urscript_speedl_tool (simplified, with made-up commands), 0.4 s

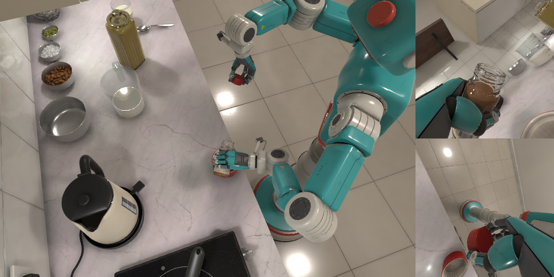R 74 688 539, -39 82 -41, 76 54 36, 33, tips 10 11 82, 14 53 83, 3 54 82, -8 47 80, -18 48 72. L 23 783 331, -69 70 16, 71 70 3, 15, tips 11 -15 80, 15 -40 80, 3 -41 80, -8 -45 78, -17 -50 72. Camera 1807, -1 89 45, 100 1 0

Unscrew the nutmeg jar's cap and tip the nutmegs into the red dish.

right: speedl(in_tool([0.000, 0.000, 0.000, 0.00, 0.00, 0.00]), a=5)
right: rq_move(185)
right: set_thumb([0.000, 0.000, 0.000])
right: set_index([0.000, 0.000, 0.000])
right: set_middle([0.000, 0.000, 0.000])
right: set_ring([0.000, 0.000, 0.000])
right: set_little([0.000, 0.000, 0.000])
left: speedl(in_tool([-0.091, 0.066, 0.061, 0.00, -0.26, 0.12]), a=5)
left: rq_move(252)
left: set_thumb([0.000, 0.000, 0.000])
left: set_index([0.000, 0.000, 0.000])
left: set_middle([0.000, 0.000, 0.000])
left: set_ring([0.000, 0.000, 0.000])
left: set_little([0.000, 0.000, 0.000])
